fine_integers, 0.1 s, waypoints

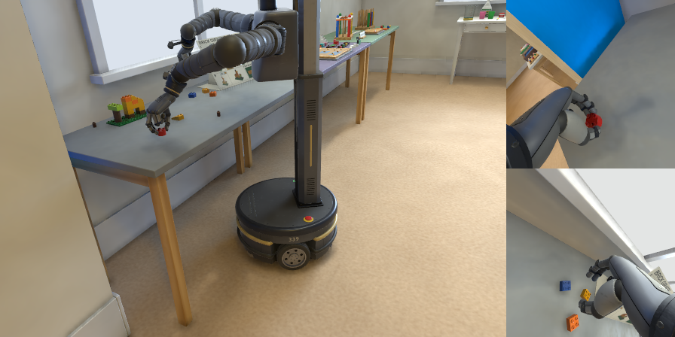R 443 -297 910, -20 -14 -97, 59 -81 -1, 46, tips 15 16 124, 23 77 126, 6 77 125, -10 40 66, -21 40 59. L 504 323 818, 2 -2 -100, -86 -52 -1, 24, tips 15 -26 125, 24 -64 125, 6 -67 125, -9 -40 62, -20 -40 55. Base. Camera 219 1630 1266, -3 -90 -44, -100 7 -6
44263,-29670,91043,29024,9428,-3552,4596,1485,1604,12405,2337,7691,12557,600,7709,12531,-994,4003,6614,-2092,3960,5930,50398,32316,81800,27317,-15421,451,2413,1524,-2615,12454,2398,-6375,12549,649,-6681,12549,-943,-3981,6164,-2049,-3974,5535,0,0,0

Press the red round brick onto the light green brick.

39343,-37850,84172,29685,7331,-3995,4688,1483,1574,12402,2335,7697,12555,598,7715,12528,-998,4004,6609,-2066,3960,5945,59276,21752,84972,24827,-18540,1664,989,1625,-4512,11905,2237,-5552,12300,585,-5746,12193,-1034,-4064,5769,-2081,-4047,5235,-2,0,-2
